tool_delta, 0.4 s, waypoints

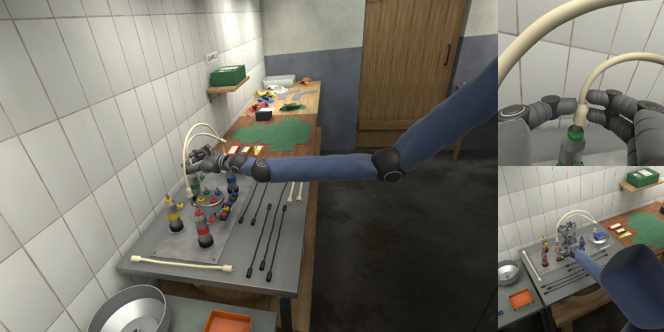R -319 493 1035, -87 10 49, 47 -13 87, 10, tips 0 -16 157, 15 16 159, -15 18 161. Base. Camera 701, -5 47 88, 99 12 0

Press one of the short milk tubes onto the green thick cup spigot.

R491499501500500500491t500517490i500489494m500481490 B500500500
